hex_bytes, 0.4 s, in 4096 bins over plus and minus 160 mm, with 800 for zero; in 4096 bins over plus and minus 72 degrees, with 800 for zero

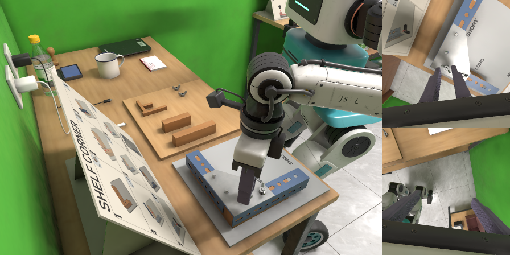R 89 252 1228, 0 100 0, -11 0 99, 128. L 112 455 357, 0 100 0, 41 0 91, 27. Base. Camera 548, 0 63 78, 100 0 0

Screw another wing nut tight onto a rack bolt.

8008008008008008000007FF80387E7FB8025D4FFF800800800
